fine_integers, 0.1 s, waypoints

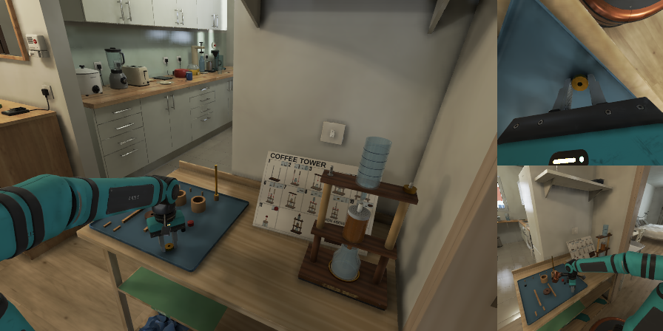R 471 -84 18, 0 0 -100, -51 86 0, 29. Base. Camera -217 -338 676, 90 -1 -44, 1 -100 4
47091,-8411,1845,-8300,30280,16,2862,0,0,0

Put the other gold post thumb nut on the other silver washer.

47091,-8411,3845,-8191,30352,-23,1835,-23,42,0
